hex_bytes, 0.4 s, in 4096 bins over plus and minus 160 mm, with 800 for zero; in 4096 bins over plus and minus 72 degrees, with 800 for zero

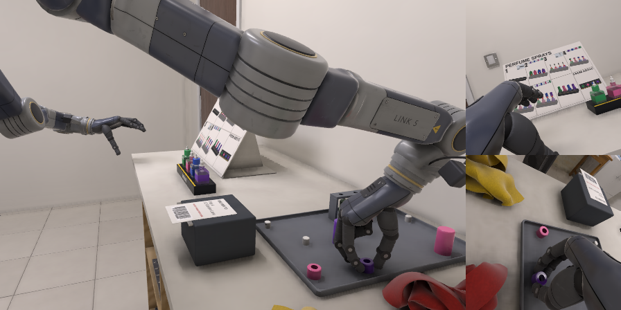R 221 288 462, 12 99 -2, -98 12 18, 13, tips 15 32 124, 24 60 125, 6 61 125, -10 40 59, -21 40 53. L -363 220 1110, 73 66 -15, -67 66 -33, 96, tips 15 12 123, 21 -106 124, 4 -106 125, -13 -107 122, -28 -104 102. Base. Camera 1149, 0 24 97, 100 -1 0

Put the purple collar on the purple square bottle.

7C082D6EC7FE8007F2FFF7FD7B681E7FD81880C80381980C7F48157E57F88197E1800800800800800800000800800800800800800800800800800800800800800800800800800
